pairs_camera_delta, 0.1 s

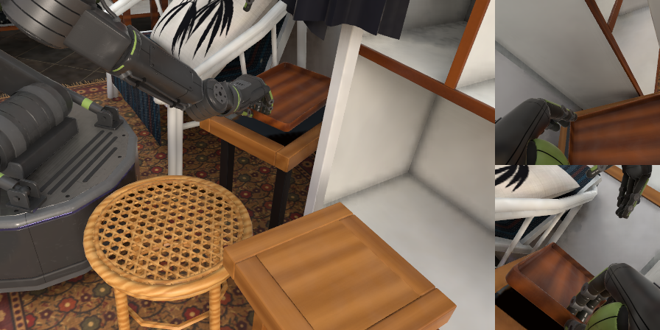R 10 -126 960, 25 43 87, 48 -83 27, 0, tips 16 39 123, 22 54 126, 5 54 125, -13 54 122, -28 50 109. L 56 -360 975, -7 81 58, -97 -20 15, 96, tips 15 12 123, 21 -106 124, 4 -106 125, -13 -107 122, -28 -104 102. Camera 832, 7 -81 -59

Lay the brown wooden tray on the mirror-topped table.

R: position x=+0 y=+1 z=+1 rotation rx=+0.5 ry=+0.2 rz=-0.2 thumb thumb_x=-1 thumb_y=+27 thumb_z=-13 index index_x=-3 index_y=-25 index_z=-14 middle middle_x=+0 middle_y=-11 middle_z=-6 ring ring_x=+1 ring_y=-5 ring_z=-2 little little_x=+0 little_y=+1 little_z=+0 | L: position x=+0 y=+0 z=+0 rotation rx=+0.0 ry=+0.0 rz=-0.1
